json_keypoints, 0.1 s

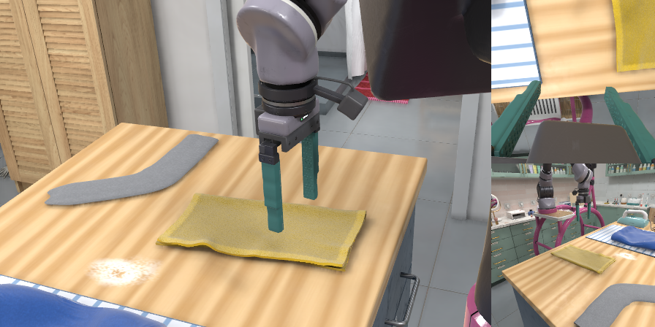R 331 449 174, 0 0 -100, 98 -19 0, 78. Camera -299 209 587, 80 39 -46, 40 -91 -7
{"arm": {"points": [331.1, 449.2, 293.8, 283.4, 458.1, 173.6, 379.3, 439.8, 173.9]}}

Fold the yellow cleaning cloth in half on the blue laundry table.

{"done": true}
